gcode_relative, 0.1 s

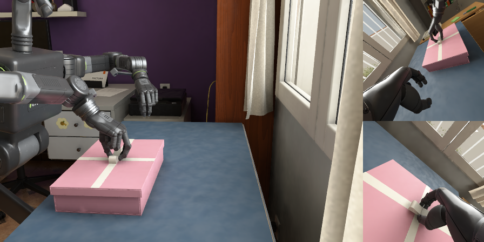R 433 -154 104, 1 0 -100, 99 11 1, 16, tips 15 33 124, 24 64 125, 7 65 125, -10 43 56, -22 42 51. L 413 194 144, 10 -14 -98, -56 81 -18, 36, tips 15 -21 124, 24 -72 125, 6 -73 125, -10 -40 66, -22 -39 59. Base. Camera 820 -1009 469, -20 94 -28, 98 21 -1

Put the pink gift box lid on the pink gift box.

T1 G91 G1 X-0.5 Y0.6 Z-1.4 A0.0 B0.0 C0.0 S1.1
T2 G91 G1 X0.0 Y0.0 Z0.0 A0.0 B0.0 C0.0 S35.8
